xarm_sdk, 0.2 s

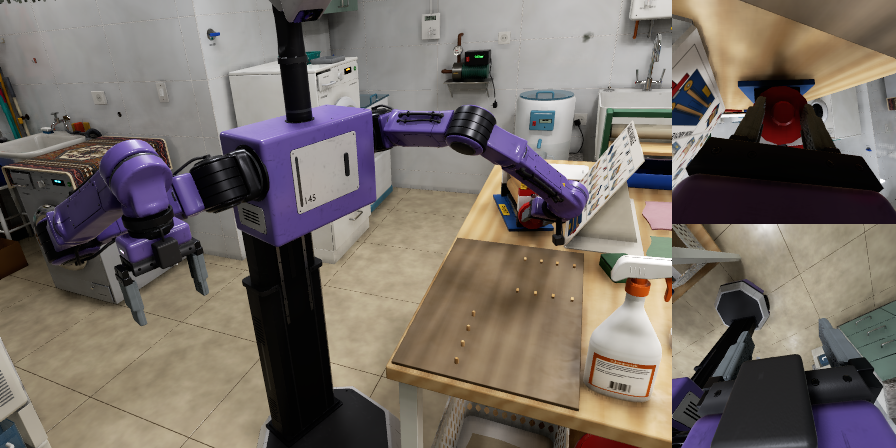R 257 -461 270, 0 0 -100, 0 -100 0, 94. L 378 561 64, -60 53 -60, -76 -61 22, 50. Base. Camera 906 -676 661, -68 60 -42, 69 72 -9
right.set_servo_cartesian([257.1, -460.6, 269.6, 180.0, 0.0, 0.0])
right.set_gripper_position(850)
left.set_servo_cartesian([377.5, 560.9, 64.3, 160.2, 50.4, -66.9])
left.set_gripper_position(450)
base.move(0.0, 0.0, 0.0)

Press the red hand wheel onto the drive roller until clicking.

right.set_servo_cartesian([257.2, -460.7, 269.5, 180.0, 0.0, 0.0])
left.set_servo_cartesian([384.4, 553.3, 68.7, 160.2, 50.4, -66.8])
base.move(0.1, 0.0, 0.0)
